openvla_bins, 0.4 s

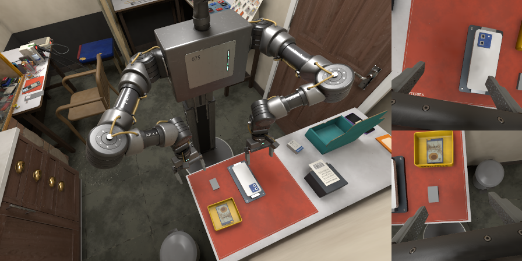R -16 198 822, 28 81 52, -87 44 -22, 110. L 307 131 872, 19 81 55, -95 30 -11, 110. Base. Camera 940, -9 -58 -81

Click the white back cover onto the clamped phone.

128 128 128 128 128 128 254 169 77 136 121 137 136 255 128 128 128
